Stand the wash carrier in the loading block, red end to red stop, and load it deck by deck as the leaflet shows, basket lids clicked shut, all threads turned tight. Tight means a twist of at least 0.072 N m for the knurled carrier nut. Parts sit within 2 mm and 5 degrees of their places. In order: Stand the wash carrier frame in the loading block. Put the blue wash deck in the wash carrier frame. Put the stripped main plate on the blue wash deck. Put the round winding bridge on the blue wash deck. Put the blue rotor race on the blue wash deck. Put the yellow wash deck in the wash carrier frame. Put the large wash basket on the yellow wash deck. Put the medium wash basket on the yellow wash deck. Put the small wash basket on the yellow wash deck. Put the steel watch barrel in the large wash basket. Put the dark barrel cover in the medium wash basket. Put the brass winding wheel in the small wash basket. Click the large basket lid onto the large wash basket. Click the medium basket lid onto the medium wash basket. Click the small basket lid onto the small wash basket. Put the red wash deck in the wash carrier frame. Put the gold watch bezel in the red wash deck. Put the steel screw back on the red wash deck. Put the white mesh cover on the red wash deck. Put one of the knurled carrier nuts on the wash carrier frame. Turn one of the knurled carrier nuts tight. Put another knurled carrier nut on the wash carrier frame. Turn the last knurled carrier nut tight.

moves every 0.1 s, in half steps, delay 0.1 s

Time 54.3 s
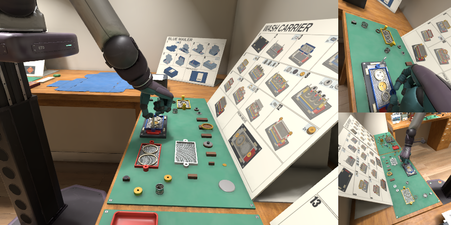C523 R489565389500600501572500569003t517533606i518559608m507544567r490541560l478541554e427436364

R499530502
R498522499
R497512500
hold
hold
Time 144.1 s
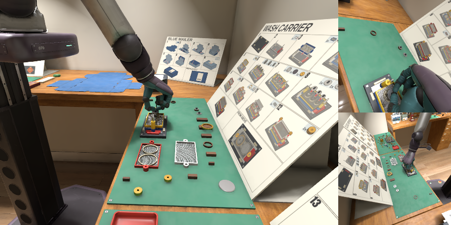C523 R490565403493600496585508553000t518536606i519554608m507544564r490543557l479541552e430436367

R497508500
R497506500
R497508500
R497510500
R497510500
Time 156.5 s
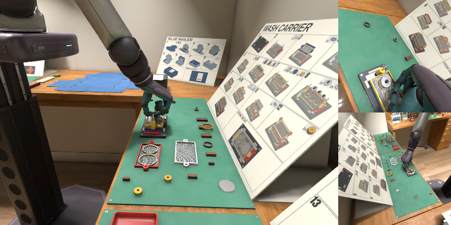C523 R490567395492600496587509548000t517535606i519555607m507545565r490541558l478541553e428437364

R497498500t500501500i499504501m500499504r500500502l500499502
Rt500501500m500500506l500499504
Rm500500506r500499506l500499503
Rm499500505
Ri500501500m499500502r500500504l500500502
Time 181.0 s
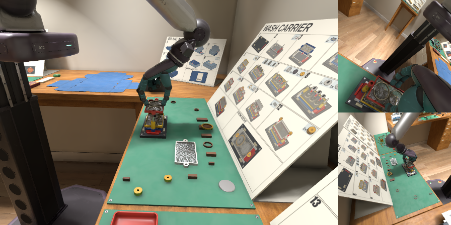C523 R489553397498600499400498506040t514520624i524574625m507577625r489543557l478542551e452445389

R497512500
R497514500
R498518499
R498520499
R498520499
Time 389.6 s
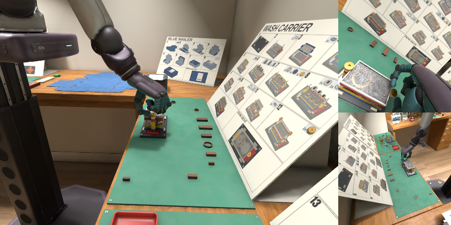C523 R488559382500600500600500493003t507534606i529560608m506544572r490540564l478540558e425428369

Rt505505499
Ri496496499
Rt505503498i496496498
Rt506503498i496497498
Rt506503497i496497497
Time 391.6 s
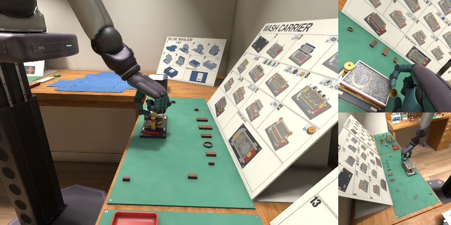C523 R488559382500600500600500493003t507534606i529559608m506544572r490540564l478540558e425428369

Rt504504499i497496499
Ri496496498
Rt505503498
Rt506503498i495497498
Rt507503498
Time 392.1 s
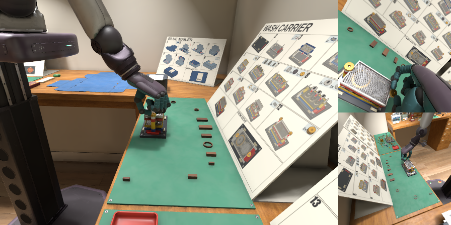C523 R489559382500600500600500493000t510536606i526557608m506544572r490540564l478540558e425428369

Rt507504498i495497498
Rt507504497
R497502500t507504497i497496497
Ri499495498
Rt504498499i499502500
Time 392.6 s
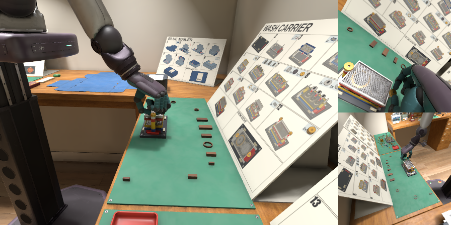C523 R489559382500600500600500493003t516534606i519560608m506544572r490540564l478540558e425428369

Rt503497499i499505500
Rt501497500i500505500
Rt496498500i504503500
Rt491501500i509499500
Rt488502500i510496500
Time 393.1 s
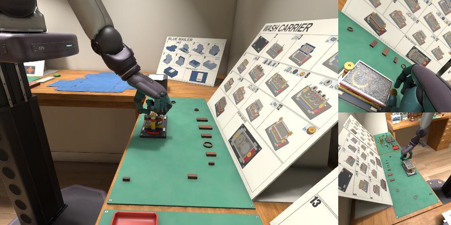C523 R488560382500600500600500493008t518531606i519564608m506544572r490540564l478540558e425428369

Rt491503500i507495500
Rt497504500i502495499
Rt502506499i497493498
Rt505507499i496493498
Rt505505499i496495499
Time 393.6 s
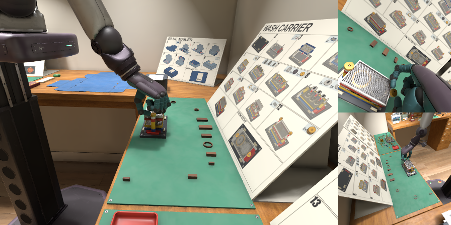C523 R488560382500600500600500493001t508535606i528558607m506544572r490540564l478540558e425428369

R497498500
Rt505503498i496497498
Rt506503498
Rt507503498i496497498
Rt508503498i496496498
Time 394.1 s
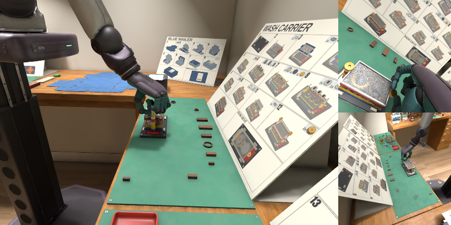C523 R489559382500600500600500493001t510536606i525558608m506544572r490540564l478540558e425428369

Ri495496498
Rt507504497
hold
Rt504499499i499501499
Rt503498499i499504499
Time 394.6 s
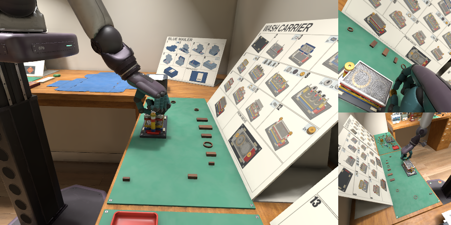C523 R488559382500600500600500493003t517534606i519560609m506544572r490540564l478540558e425428369

Rt502497500i499505500
R499498502t497497500i502504500
Rt493499500i507500500
Rt489501500i510497500
Rt489503500i509496500
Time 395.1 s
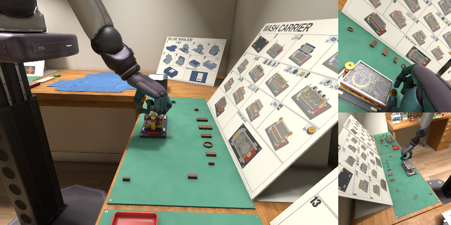C523 R488559382500600500600500493009t516531606i521564608m506544572r490540564l478540558e425428369

R498498499t494504500i504495499
Rt500506500i499494499
Rt505507499i496493498
Rt506505499i496494499
hold
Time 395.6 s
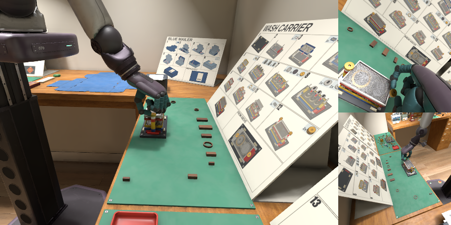C523 R488559382500600500600500493000t508537606i527557607m506544572r490540564l478540558e425428369

Rt505503498i497496498
Rt506503498i496497497
Rt507503498i495497497
Rt508503498
Rt508503498i495496498
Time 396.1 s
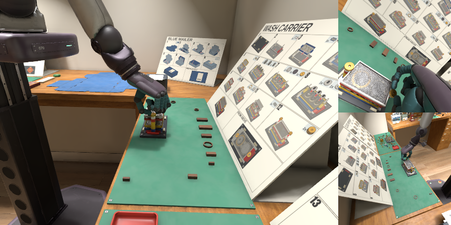C523 R489559382500600500600500493001t510535606i524559608m506544572r490540564l478540558e425428369

Rt508504498
hold
Rt504499499i498500499
Rt504498499i499503499
Rt503497499i499505499
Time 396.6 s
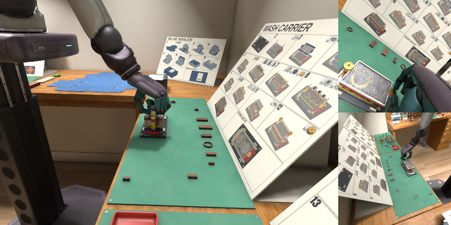C523 R489559382500600500600500493003t516534607i518560608m506544572r490540564l478540558e425428369

R499498502t500497500i501504500
Rt494499500i505502500
Rt490501500i509498500
Rt488503500i510496500
R497498500t492503500i506495500
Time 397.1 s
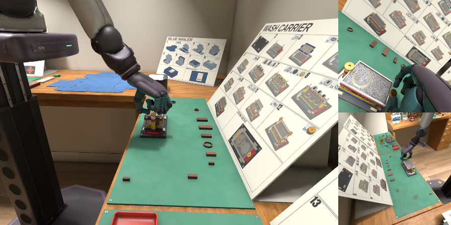C523 R489559382500600500600500493008t514531606i523564608m506544572r490540564l478540558e425428369

Rt498505500i501495500
Rt503506499i497493498
Rt505507499i496493498
Rt505504499
Rt505503499i496496498
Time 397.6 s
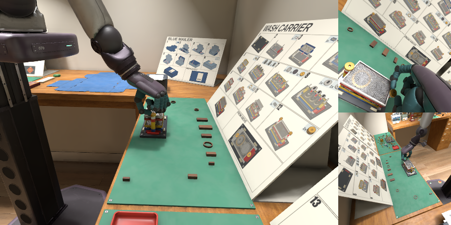C523 R488559382500600500600500493000t508537606i527557608m506544572r490540564l478540558e425428369

Rt506503498
Rt507502498i495497497
Rt508503498i495497497
Rt509503498i495496497
Rt509503498i496495497
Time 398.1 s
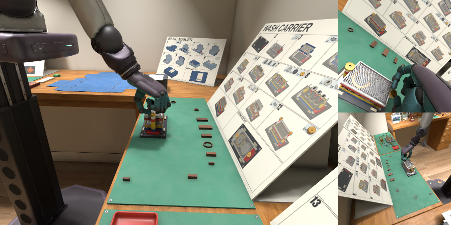C523 R488559382500600500600500493001t510535606i523559608m506544572r490540564l478540558e425428369

Rt508504498
Rt507504498
Rt505498500i499502500
Rt505497500i499505500
Rt503497500
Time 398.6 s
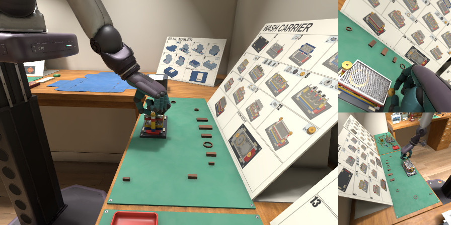C523 R488559381500600500600500492003t516534606i519559608m506544572r490540564l478540558e425428369

R499498502t497498500i503504500
Rt492500500i508500500
Rt489501500i511497500
Rt490502500i508495500
Rt496503500i503495500
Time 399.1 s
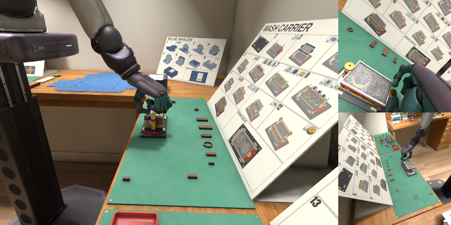C523 R488559382500600500600500493007t512532606i525563608m506544572r490540564l478540558e425428369

Rt501506499i498494499
Rt505507499i496493498
Rt505505499
Ri497496498
Rt505503499i496497498
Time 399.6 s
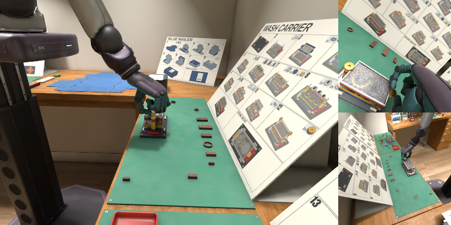C523 R488559382500600500600500493000t509537606i527557608m506544572r490540564l478540558e425427369

Rt506502498
Rt507502498i495497497
Rt508503498i495496497
Rt509503498i495496497
hold
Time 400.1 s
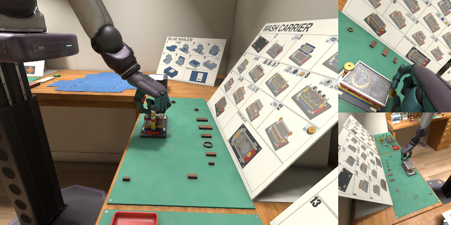C523 R489559382500600500600500493002t511535606i523559609m506544572r490540564l478540558e425427369

Rt507504498i498495498
Rt505498500i498501500
Ri499504500
Rt505497500i500506500
Rt499497500i501504500
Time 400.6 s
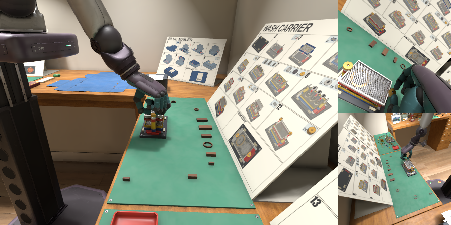C523 R488559382500600500600500493004t518533606i518560608m506544572r490540564l478540558e425428369

Rt494499500i506501500
Rt489501500i510498500
Rt489502500i510496500
Rt493503500i505495500
Rt500505499i500494499
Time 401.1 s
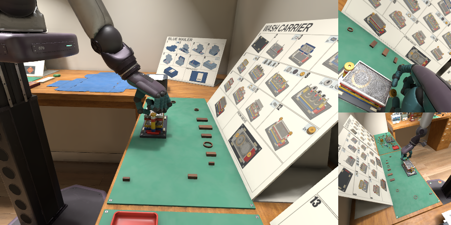C523 R488559382500600500600500493006t509532606i527562608m506544572r490540564l478540558e425428369

Rt504507499i496493498
Rt505507499i496493498
Rt504504499i497496498
Rt505503499i497496498
Rt506502498i496497497
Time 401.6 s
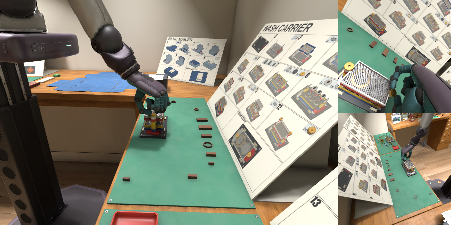C523 R488559382500600500600500493000t509537606i527557608m506544572r490540564l478540558e425427369

Rt507502498i495497497
Rt508502498i495497497
Rt508503498i495496497
Rt508504497i496495497
Rt508504498
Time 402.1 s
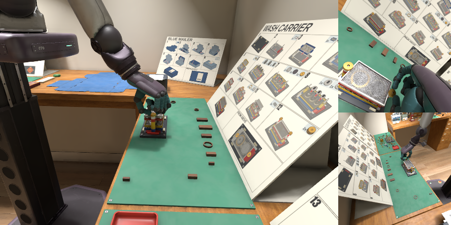C523 R489559382500600500600500493002t512535606i521559608m506544572r490540564l478540558e425428369

R498498506t507504498i499496498
Rt505501499i500498499
Rt505499500i500503500
Rt504497500i499506500
hold
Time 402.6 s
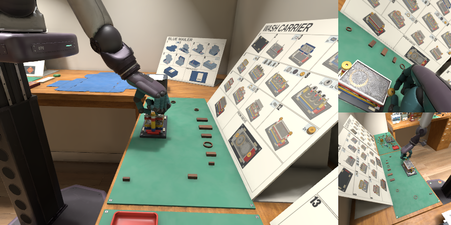C523 R488559381500600500600500492003t516534606i518559608m506544572r490540564l478540558e425427369

Rt500497500i500503500
hold
Rt499499500i501500500
Rt500501500i499500500
Rt499499500i499501500m500500501r500500501
Rt498498500m500499503r500500502l500499501
Rm500500502
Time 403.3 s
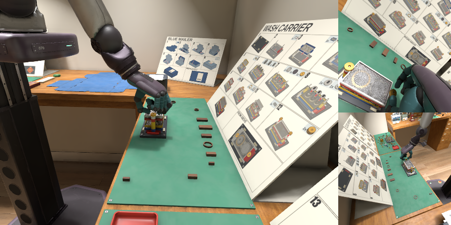C523 R488559382500600500600500493009t519530606i517565608m506544572r490540565l478540559e425427369

R497496500m500500501
R497490500
R497478500t499489501i498512500
R494464501t498483509i498520510
R492450501t497485510
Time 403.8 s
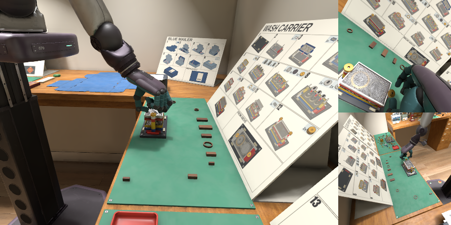C523 R488557382500600500600500493019t516524607i517571608m506544574r490540566l478539559e424426370

R486438502t498489508
R480430502i500502502
R473428502t500496501
R463430501t500498501
R456436501t501499501
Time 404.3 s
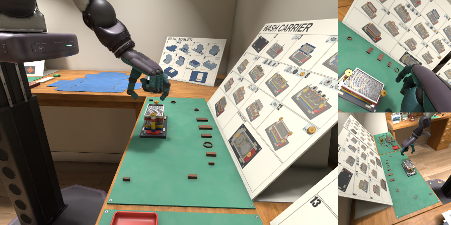C523 R485543382500600500600500492041t514509617i515585618m506544574r490540566l478539559e416416375

R450446501
R449458500
R452470502
R458480502
R465488502
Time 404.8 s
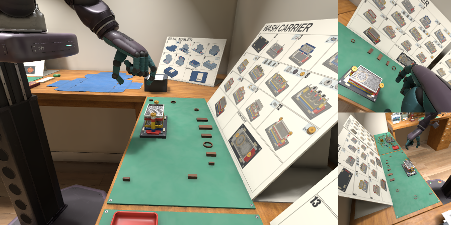C523 R475534383500600500600500493041t515508617i515585618m506544574r490540566l478539559e402407379

R474494500
R483498499
hold
hold
hold
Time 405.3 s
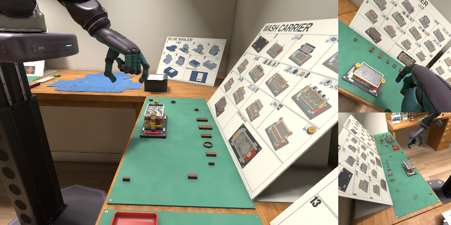C523 R471533383500600500600500493041t515508617i515585618m506544574r490540566l478539559e397406379

R499498502
hold
hold
hold
hold
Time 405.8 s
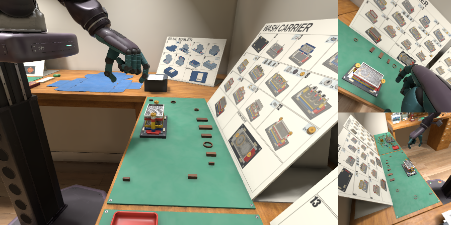C523 R471533383500600500600500493041t515508617i515585618m506544574r490540566l478539559e397406379

hold
hold
hold
hold
hold
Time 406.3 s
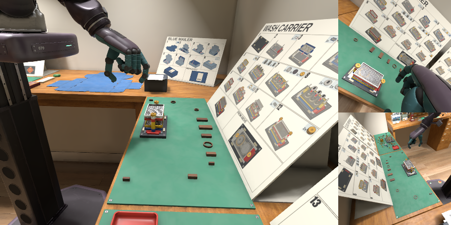C523 R471533383500600500600500493041t515508617i515585618m506544574r490540566l478539559e397406379

done
